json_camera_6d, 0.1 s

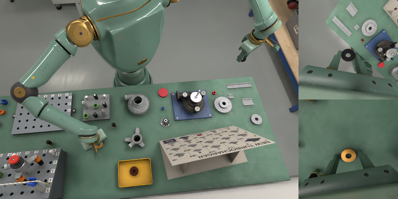R -262 231 992, -2 42 91, -82 52 -26, 58. L 459 -209 939, -2 41 91, -81 53 -26, 40. Base. Camera 1014, 1 -42 -91
{"right": {"position": [-0.262, 0.231, 0.992], "rotation": [0.578, 0.745, -0.333, -0.816, 0.517, -0.259], "gripper": 0.058}, "left": {"position": [0.459, -0.209, 0.939], "rotation": [0.590, 0.739, -0.325, -0.807, 0.532, -0.256], "gripper": 0.040}, "base": [0.000, 0.000, 0.000]}

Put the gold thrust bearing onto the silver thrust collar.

{"right": {"position": [-0.262, 0.231, 0.991], "rotation": [0.578, 0.744, -0.334, -0.816, 0.518, -0.259], "gripper": 0.058}, "left": {"position": [0.459, -0.209, 0.939], "rotation": [0.590, 0.738, -0.326, -0.807, 0.531, -0.257], "gripper": 0.029}, "base": [0.000, 0.000, 0.000]}
